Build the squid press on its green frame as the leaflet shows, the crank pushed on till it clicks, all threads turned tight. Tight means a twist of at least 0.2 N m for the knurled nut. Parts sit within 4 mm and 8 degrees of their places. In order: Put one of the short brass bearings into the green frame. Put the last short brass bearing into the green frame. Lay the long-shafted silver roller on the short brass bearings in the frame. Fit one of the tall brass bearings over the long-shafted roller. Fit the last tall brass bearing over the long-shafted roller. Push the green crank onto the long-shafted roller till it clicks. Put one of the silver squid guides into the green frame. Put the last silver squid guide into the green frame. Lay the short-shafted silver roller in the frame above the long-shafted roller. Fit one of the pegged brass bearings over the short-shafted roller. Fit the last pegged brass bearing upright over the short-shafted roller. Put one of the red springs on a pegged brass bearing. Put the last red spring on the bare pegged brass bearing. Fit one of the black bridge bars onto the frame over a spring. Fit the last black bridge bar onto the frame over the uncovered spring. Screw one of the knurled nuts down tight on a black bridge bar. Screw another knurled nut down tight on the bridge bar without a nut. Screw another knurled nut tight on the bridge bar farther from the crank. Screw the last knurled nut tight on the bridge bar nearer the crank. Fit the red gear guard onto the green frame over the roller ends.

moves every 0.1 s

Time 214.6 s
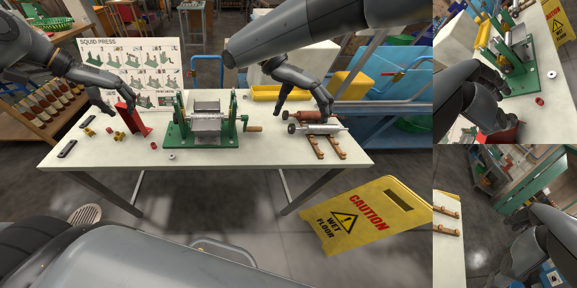C550 R560563330521593469581466452096t517488622i529606623m506607625r482607621e555493278 L429566339500600500410500457032t516478623i526429625m506429625r485429621e377546253 E514550

R503492501e496496496
R505485502500498500500t500508502i500498501m500497500r500497500e493492493
R506488503501492501500t500514502i499492502m500491500r501491500e498490489 L500500500
R508495503502486502500t499516501i499489501m500488500r501489500e505488487
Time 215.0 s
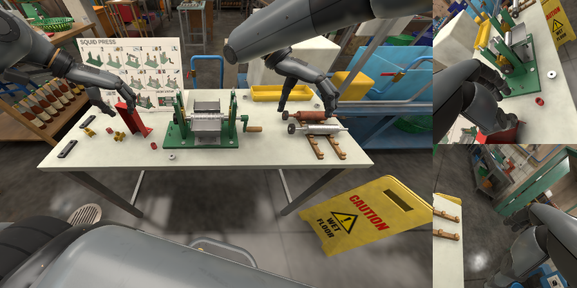C550 R562559331522593471583467456092t517495624i529603624m506604625r482603622e554491275 L429566339500600500410500457032t516478623i526429625m506429625r485429621e377546253 E514550

R511501504502483502500t499512500i499488500m500488500r501489499
R512505505503482502500t500509500i499490500m500488500r501489500
R513507506503481502500t500504500i499490500m500489500r501489500
R513507505502481503500t500507500i500497500m500499500r501494500
